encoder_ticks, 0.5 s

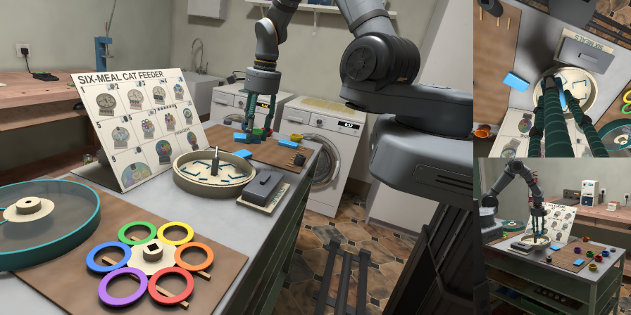R joints -32 66 33 117 -8 35 77, 473 -103 139, 1 0 -100, -86 50 -1, 56. Torso joints 878. Base. Camera 212 685 409, 33 -86 -39, -90 -41 13
1681,2800,2420,3378,1953,2441,2926,56,878,0,0,2048

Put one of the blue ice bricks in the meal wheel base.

1515,2768,2431,3346,1955,2464,3121,50,879,0,0,2048
